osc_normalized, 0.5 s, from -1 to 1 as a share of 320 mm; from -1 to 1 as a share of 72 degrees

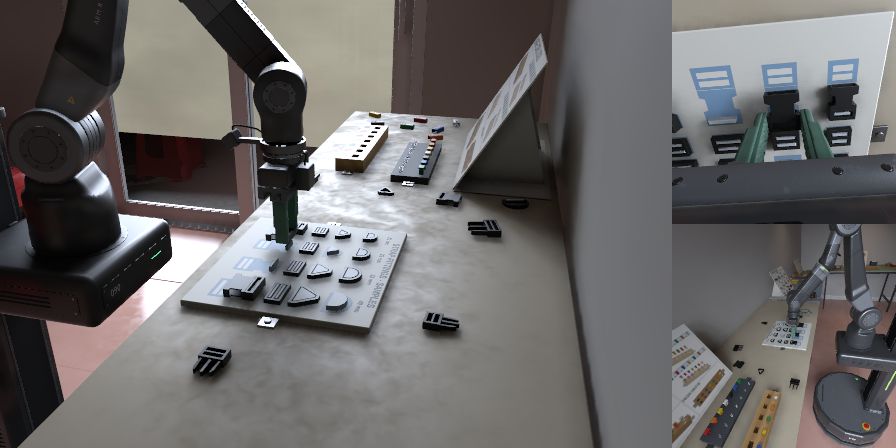R 433 32 40, 0 0 -100, 1 100 0, 32. Base. Camera 737 -823 457, -23 88 -41, 97 25 0

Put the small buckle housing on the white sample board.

[0.000, -0.003, -0.002, 0.000, 0.000, 0.000, 0.61, 0.000, 0.000, 0.000]
